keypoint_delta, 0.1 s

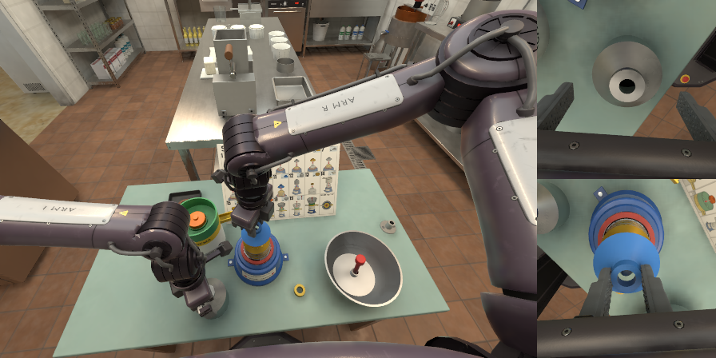R -33 488 267, 1 100 -1, 43 0 90, 30. L -165 596 144, 0 100 0, 50 0 -87, 110. Base. Camera 718, 0 75 66, 100 0 0

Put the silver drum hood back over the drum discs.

R500523500513499527487499473 L500500500 B500500500
